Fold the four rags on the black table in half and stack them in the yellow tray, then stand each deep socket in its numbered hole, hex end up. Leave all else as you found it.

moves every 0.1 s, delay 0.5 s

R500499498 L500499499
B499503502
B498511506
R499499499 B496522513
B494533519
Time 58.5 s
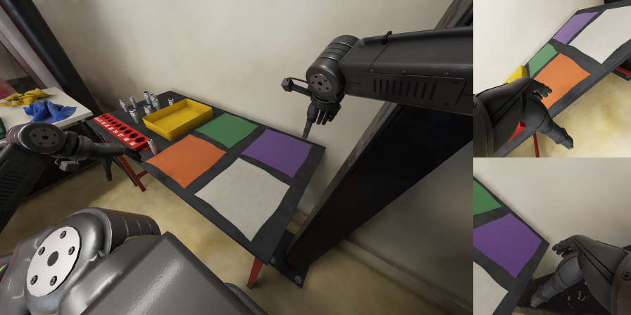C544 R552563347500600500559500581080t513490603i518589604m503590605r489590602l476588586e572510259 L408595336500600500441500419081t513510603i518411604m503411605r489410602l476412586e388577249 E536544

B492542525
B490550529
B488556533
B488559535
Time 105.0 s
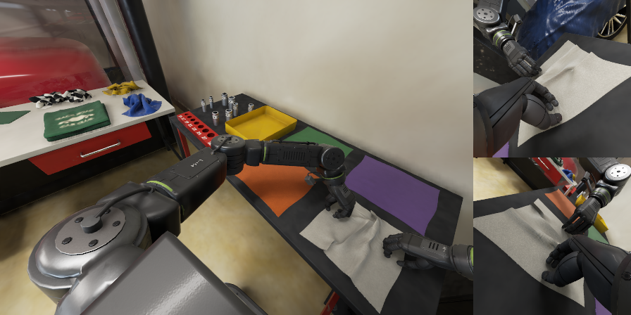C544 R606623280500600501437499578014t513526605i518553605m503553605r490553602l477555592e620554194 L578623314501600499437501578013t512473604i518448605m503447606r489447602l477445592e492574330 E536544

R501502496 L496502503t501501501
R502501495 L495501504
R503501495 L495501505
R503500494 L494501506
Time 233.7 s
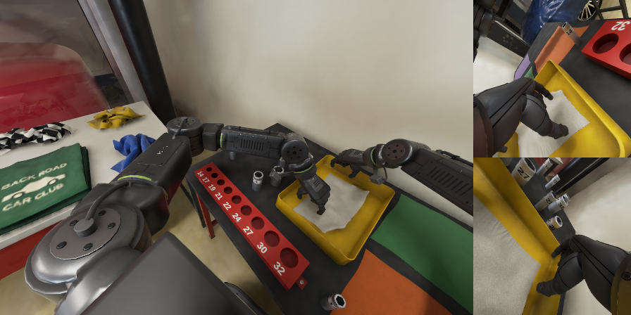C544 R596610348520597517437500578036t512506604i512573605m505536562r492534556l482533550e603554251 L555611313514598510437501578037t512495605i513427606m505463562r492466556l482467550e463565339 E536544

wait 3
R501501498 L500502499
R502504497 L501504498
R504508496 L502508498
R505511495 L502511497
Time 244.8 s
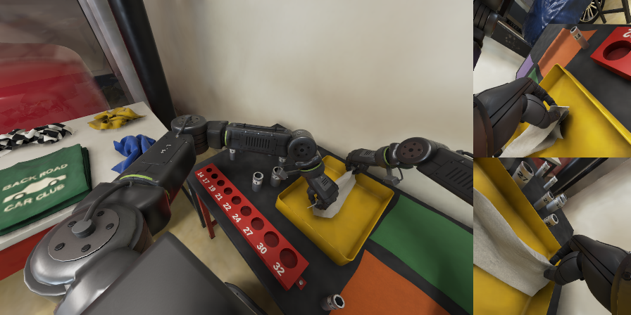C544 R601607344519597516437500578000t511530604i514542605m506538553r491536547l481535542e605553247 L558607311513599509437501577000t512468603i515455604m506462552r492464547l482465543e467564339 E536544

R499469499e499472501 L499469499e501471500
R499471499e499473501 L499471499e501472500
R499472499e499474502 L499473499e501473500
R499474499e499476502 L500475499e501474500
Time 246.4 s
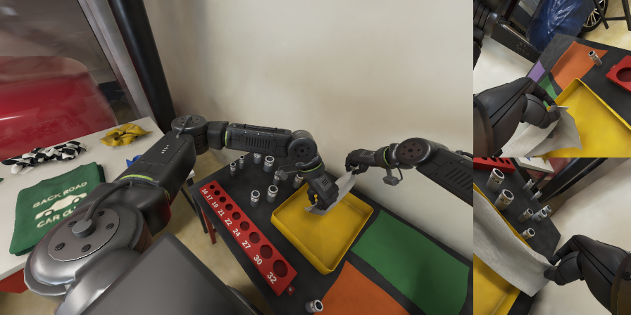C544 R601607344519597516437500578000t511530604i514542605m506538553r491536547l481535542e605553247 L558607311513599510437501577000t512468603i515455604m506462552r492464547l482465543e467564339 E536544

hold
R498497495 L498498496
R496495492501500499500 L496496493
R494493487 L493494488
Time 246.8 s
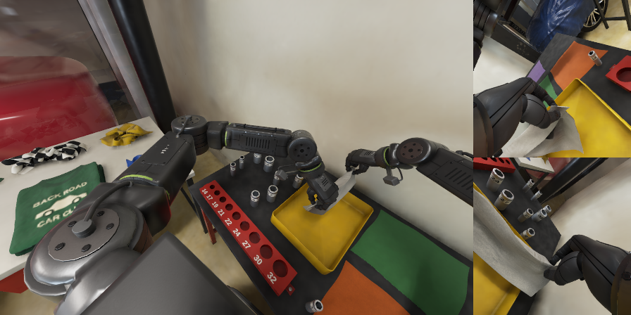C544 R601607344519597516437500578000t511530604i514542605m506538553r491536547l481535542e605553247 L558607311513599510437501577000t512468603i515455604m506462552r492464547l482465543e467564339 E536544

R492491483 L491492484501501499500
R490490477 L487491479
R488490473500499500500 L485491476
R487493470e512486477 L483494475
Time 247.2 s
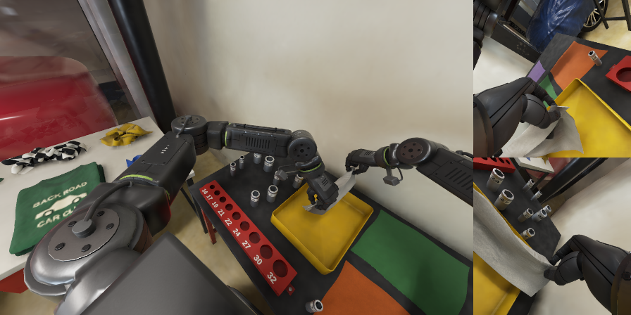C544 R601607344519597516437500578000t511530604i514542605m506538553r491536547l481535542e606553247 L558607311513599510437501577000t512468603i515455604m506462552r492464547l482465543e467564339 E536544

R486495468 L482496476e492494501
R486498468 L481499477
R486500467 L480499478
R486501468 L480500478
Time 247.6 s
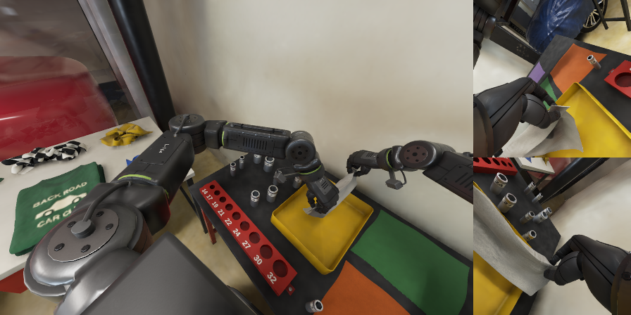C544 R599605340520596517437500578000t511530604i514542605m506538553r491536547l481535542e609550242 L556605307514598510437501578000t512468603i515455604m506462552r492464547l482465543e465563339 E536544

R486501467 L480501478
R486501468 L480501478
R486501468 L480501478
R488501471500500500500 L482501480
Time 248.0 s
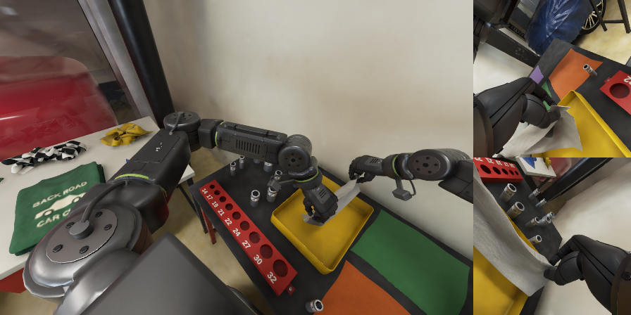C544 R595603331521596517437500577000t511530604i514542605m506538553r491536547l481535542e613545234 L551603299514598511437501578000t512468603i515455604m506462552r492464547l482465543e462561339 E536544

R489500474 L484501482
R491500479 L487500486
R493500484 L490500489t502490497
R495500490
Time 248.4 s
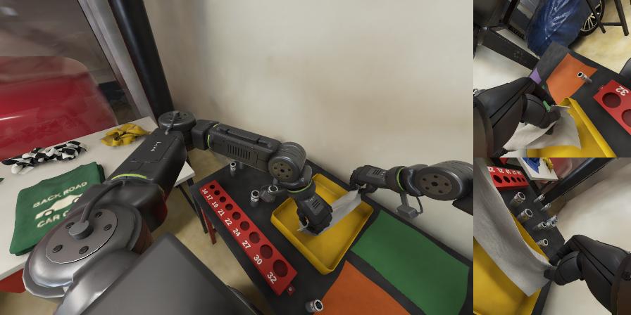C544 R591604321520596517437499577000t511530604i514542605m506538553r491536547l481535542e616543227 L545604293514598510437501578000t512468603i515455604m506462552r492464547l482465543e459561340 E536544

L496500496
Li501510496
hold
Lt502489496
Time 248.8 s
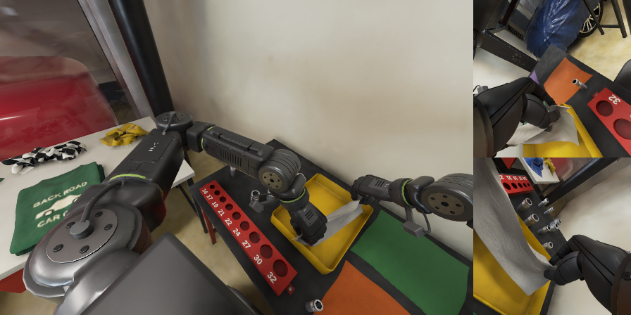C544 R588604313521596518437499577000t511530604i514542605m506538553r491536547l481535542e618542220 L540604287514598510437501578000t512468603i515455604m506462552r492464547l482465543e457562340 E536544

hold
Li502511496
R498500501 L498500501
R496501504 L497501504
R494502509 L495502508
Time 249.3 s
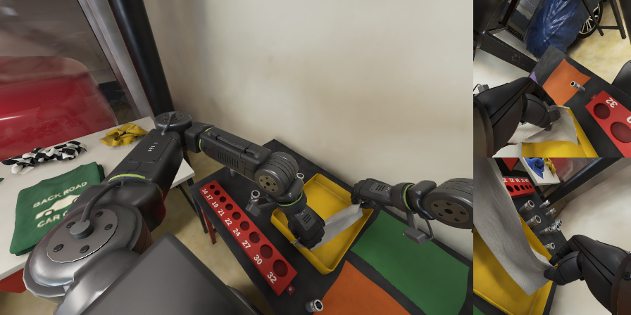C544 R587604310520596517437499577000t511530604i514542605m506538553r491536547l481535542e618542218 L538604286514598510437501578000t512468603i514454604m506462552r492464547l482465543e456562340 E536544

R492503513e495497517 L493503512
R490504518e493499523 L490504517t502488496
R489505521500501500500 L489506519
R488507522 L489507521
R490510521 L492509519501499500500i502511495
R496515517500500500500 L499513514i502512495
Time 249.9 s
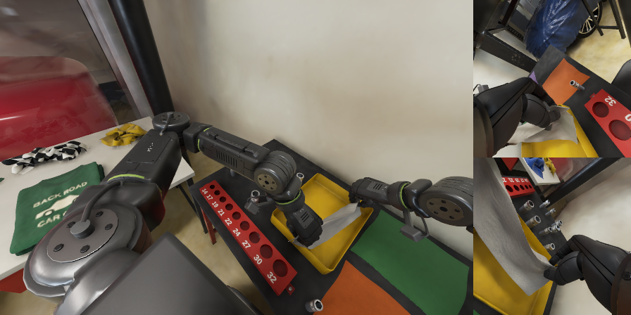C544 R586605312520596517437499577000t511530604i514542605m506538553r491536547l481535542e618542220 L537605287514598510437501578000t512468603i514455604m506462552r492464547l482465543e455562340 E536544

R502520512 L506516508
R509522508 L513517502
R512523505 L517516499e519507501
R515522504 L520515498e523506501
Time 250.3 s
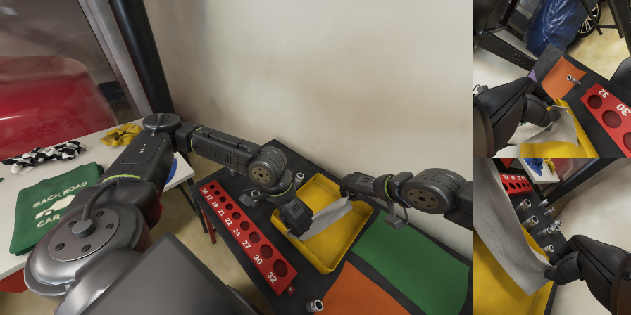C544 R583607318520597517437500578000t511530604i514542605m506538553r491536547l481535542e616541227 L534607293514598510437501578000t512468603i514455604m506462552r492464547l482465543e449562339 E536544

R515521504 L521515497
R516521505 L522514496
R516521505 L522514496
R516522505 L522514497
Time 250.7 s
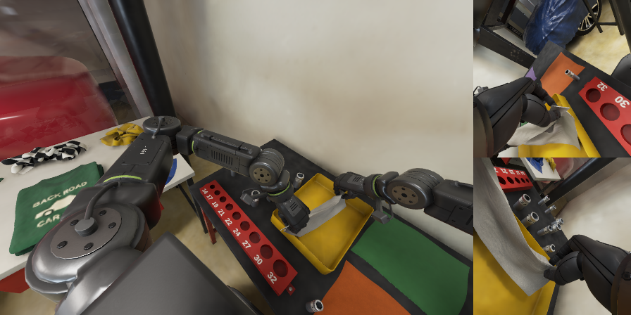C544 R584613323520597516437500578000t511530604i514542605m506538553r491536547l481535542e614545232 L536611296514598511437501577000t512468603i515455604m506462552r492464547l482465543e448564338 E536544

R516521505 L522514497
R515519505 L520513497
R513517504 L518511496
R510513503 L514509497
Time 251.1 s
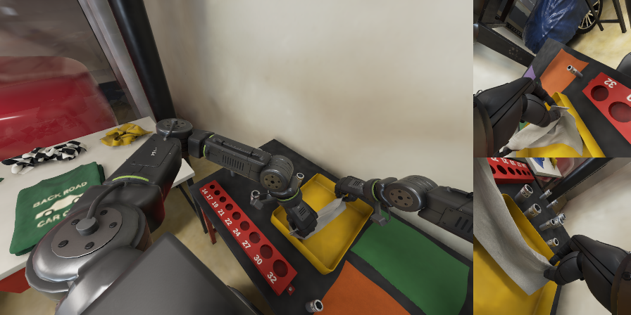C544 R589620325520597516437500578000t511530604i514542605m506538553r491536547l481535542e614550233 L543616296514598511437500577000t512468603i515455604m506462552r492464547l482465543e455567339 E536544

R507510502 L510506498
R504506501e498505503 L506503498
Re498500504
hold
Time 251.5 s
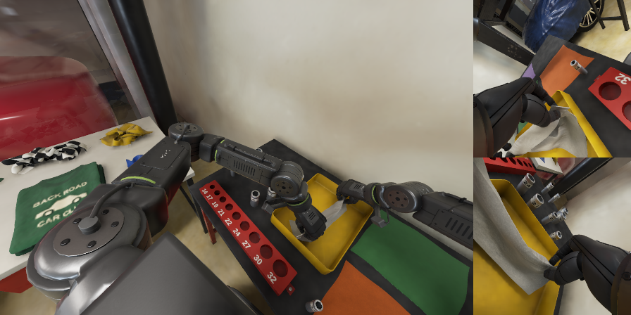C544 R594627326520597516437500578000t511530604i514542605m506538553r491536547l481535542e613556234 L550621295514598511437500577000t512468603i515455604m506462552r492464547l482465543e462570338 E536544

hold
L499500499
hold
hold
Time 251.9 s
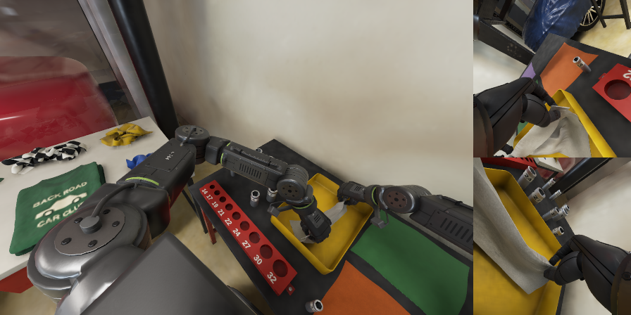C544 R596630327520597516437500578000t511530604i514542605m506538553r491536547l481535542e613559235 L553623295514598511437500577000t512468603i515455604m506462552r492464547l482465543e466571338 E536544

hold
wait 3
R499501501 L502501500
R501504503 L505502500
R503507506 L509504501
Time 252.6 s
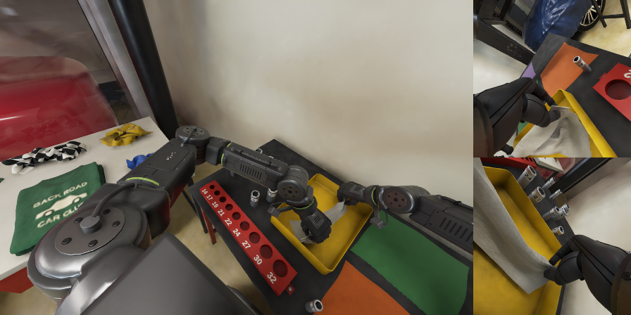C544 R596630328520597517437500578000t511530604i514542605m506538553r491536547l481535542e613559235 L553623295514598511437500577000t512468603i515455604m506462552r492464547l482465543e466572337 E536544

R505511508 L513506501
R506515509 L517508502499501500500
R508517511 L520509502
R508518513 L522510502
R508519514 L522510502
R507518516 L521511503
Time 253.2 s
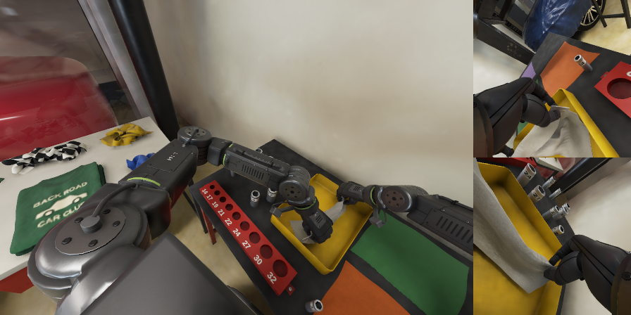C544 R597632329520597516437500578000t511530604i514542605m506538553r491536547l481535542e612560236 L555624295514598511437500578000t512468603i515455604m506462552r492464547l482465543e468572337 E536544

R507517518 L520512503
R506516519 L520512504
R505515519 L519512505
R504514518 L517511505
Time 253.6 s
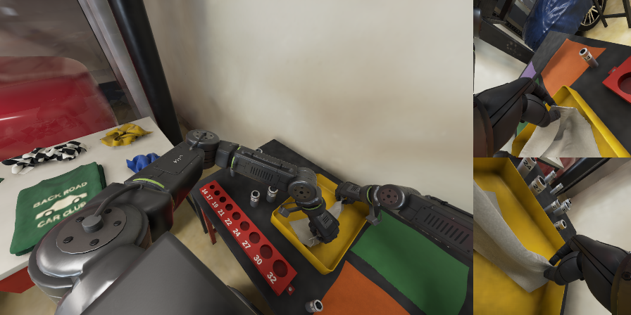C544 R599637333520597516437500578000t511530604i514542605m506538553r491536547l481535542e610565239 L561627296514599510438501578000t512468603i515455604m506462552r492464547l482465543e473574336 E536544

R503512516 L514510504
R502510512 L511508503
R501507509 L508505502
R500504505500501500500 L505503501
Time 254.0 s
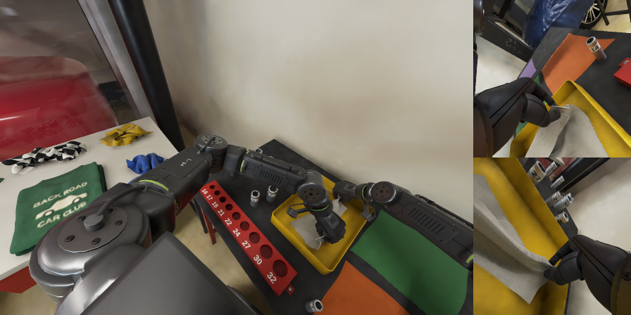C544 R602643339520597516437500578000t511530604i514542605m506538553r491536547l481535542e604572245 L568631297514599510438501578000t512468603i515455604m506462552r492464547l482465543e479577334 E536544

R499501502
hold
hold
hold
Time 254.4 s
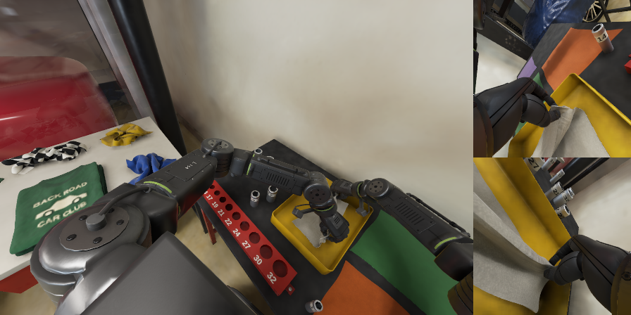C544 R603647344520597516437500578000t511530604i514542605m506538553r491536547l481535542e597577251 L573635298514599510438501578000t512468603i515455604m506462552r492464547l482465543e483579331 E536544

R499498499
Re501501501 L499498499e501499502
Re504502500 Le501501503
R499498498e507504498 Le501504503
Re508506497 Le500508503
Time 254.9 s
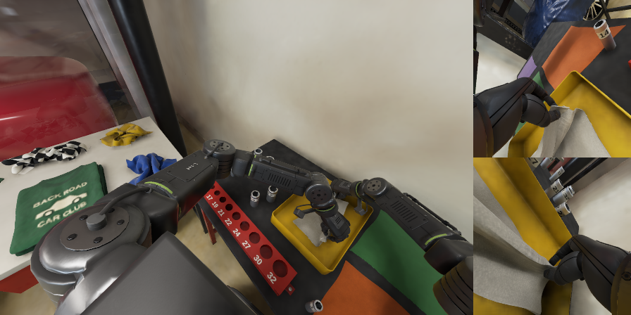C544 R603648345520597516438500578000t511530604i514542605m506538553r491536547l481535542e594579254 L574635299514599510437501578000t512468603i515455604m506462552r492464547l482465543e484579331 E536544

R499498498e509508496 Le500510503
Re509510497 Le500512504
Re509511497 Le500513504
Re508511497 Le500514504
Re507511497 Le501514503
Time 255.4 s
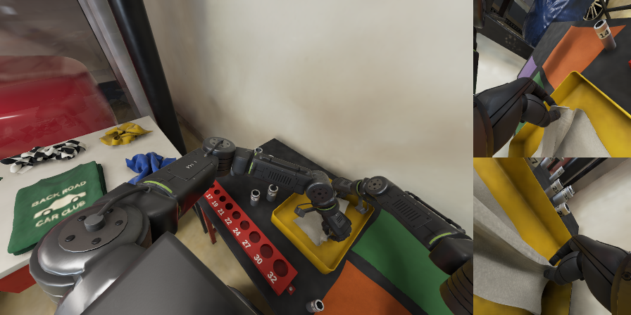C544 R603645345520597516438500578000t511530604i514542605m506538553r491536547l481535542e595577253 L574633299514599510437501578000t512468603i515455604m506462552r492464547l482465543e484577332 E536544

Re506511498 Le501514503
R499499499e505511498 Le501513503
Re504511499 Le501512502
Re503510499 L499500500e501510501
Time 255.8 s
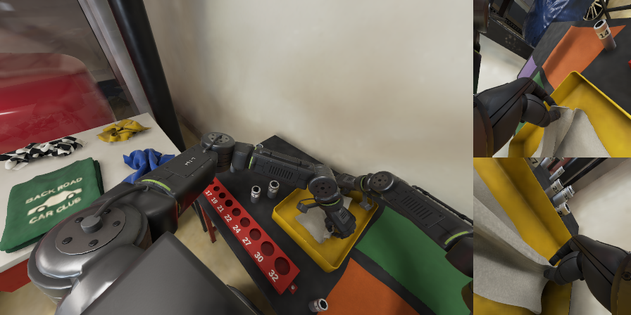C544 R603639345520597516438500578000t511530604i514542605m506538553r491536547l481535542e599572252 L574626299514598510437501578000t512468603i515455604m506462552r492464547l482465543e484573333 E536544

R499500499 Le500508501
hold
hold
hold
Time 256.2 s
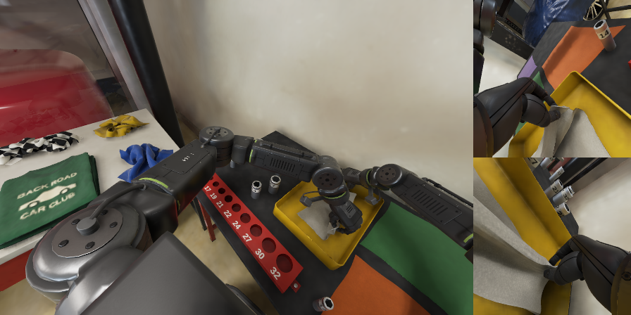C544 R603630345520597516438500578000t511530604i514542605m506538553r491536547l481535542e602567250 L574618299514598510437501578000t512468603i515455604m506462552r492464547l482465543e484569334 E536544

hold
L498501500
R498499500 L497501503
R498498502 L495502506
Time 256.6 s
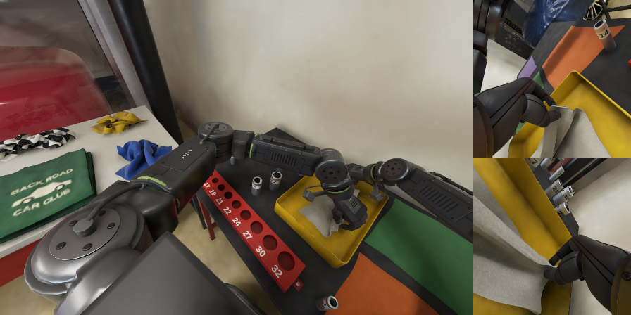C544 R603626345520597516438500578000t511530604i514542605m506538553r491536547l481535542e603564249 L574613299514599510437501578000t512468603i515455604m506462552r492464547l482465543e484567335 E536544

R498498503 L493503509
R498498504500499500500 L491504511
R499498504 L489505513
R498498505 L489505514
R499498505 L488506516
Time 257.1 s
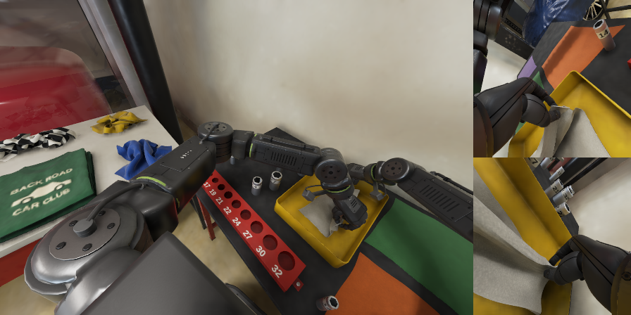C544 R603625345520597516438500578000t511530604i514542605m506538553r491536547l481535542e603564250 L573613299514599510437501578000t512468603i515455604m506462552r492464547l482465543e483567335 E536544

R498498506 L488506516
R499498505 L488507516
R498498504 L488507515
R498499504501500499500 L489508514
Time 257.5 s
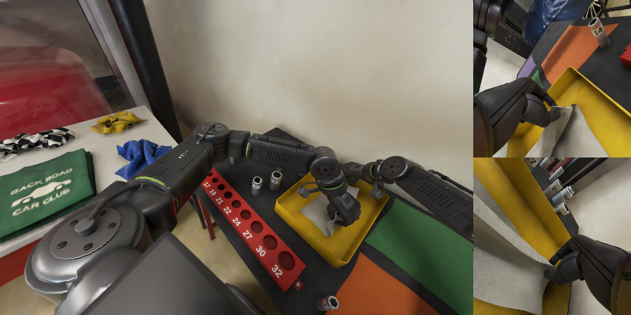C544 R603625346519597516437500578000t511530604i514542605m506538553r491536547l481535542e601564251 L571614302514599510437501578000t512468603i515455604m506462552r492464547l482465543e481568335 E536544

R498500504 L489510514
R499500504 L489511513
R500501503 L490512513
R500502503 L490513512
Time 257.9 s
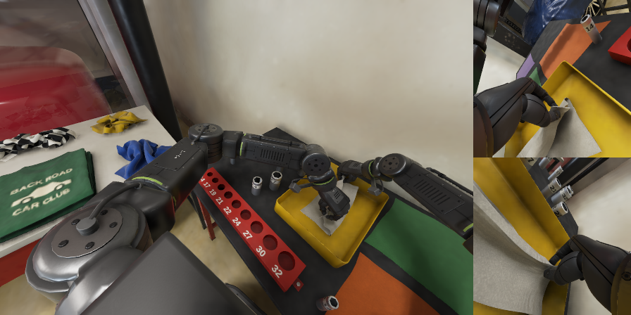C544 R603624348519597516437500578000t511530604i514542605m506538553r491536547l481535542e599565253 L568616308514599510437501578000t512468603i515455604m506462552r492464547l482465543e476569336 E536544

R501504500 L492515510
R502506498 L494517507
R503507495500500500500 L497516503
R503508494 L499515500e502504499
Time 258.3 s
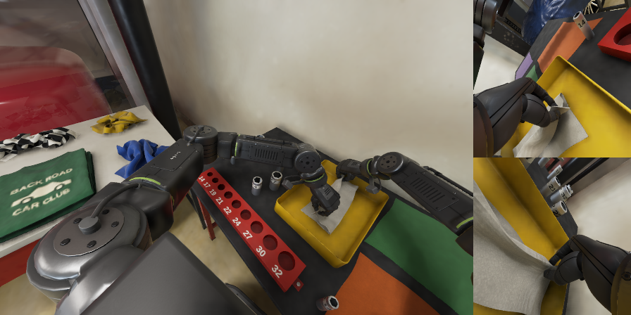C544 R603625350520597517437500578000t511530604i514542605m506538553r491536547l481535542e598565255 L564619312514599510438501578000t512468603i515455604m506462552r492464547l482465543e472571337 E536544

R503507494 L501512498e503503499
R502506495 L501509498
L501505498
hold
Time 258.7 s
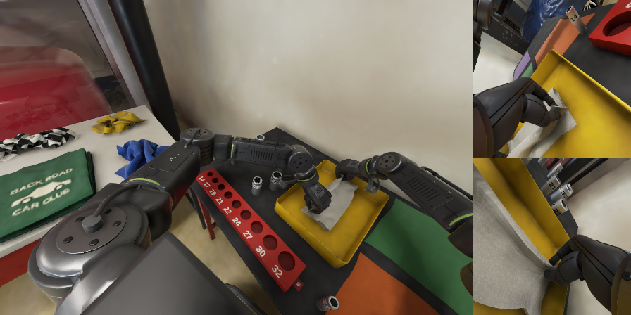C544 R603626351520597517437500578000t511530604i514542605m506538553r491536547l481535542e596567256 L562624316514599510437501578000t512468603i515455604m506462552r492464547l482465543e470573336 E536544

hold
hold
hold
hold
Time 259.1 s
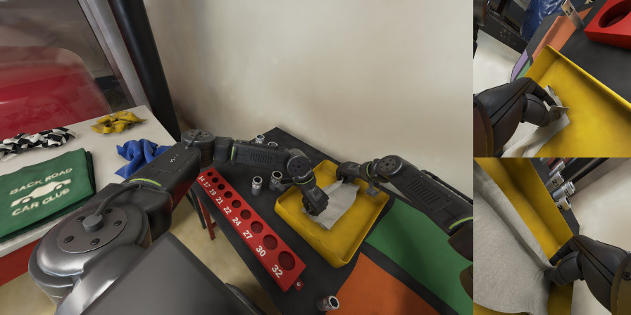C544 R604628350520597517437500578000t511530604i514542605m506538553r491536547l481535542e597568255 L562628316514599510437501578000t512468603i515455604m506462552r492464547l482465543e470574336 E536544

R499500498 L499500499
hold
R500501499 L499501499
R500501499 L500501499
R500502499 L500502500
R500502499
Rt503513496i502487495 L500502500
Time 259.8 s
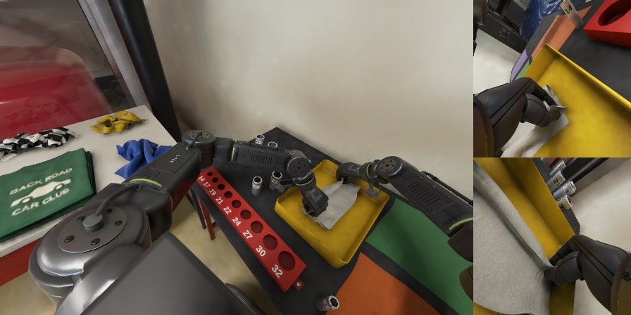C544 R604629349520597517437500578000t511530604i514542605m506538553r491536547l481535542e597568255 L562628316514599510437501578000t512468603i515455604m506462552r492464547l482465543e470574336 E536544

Rt503515495i502486494
L500502500
R499501498t503516494i501485493
L500502499
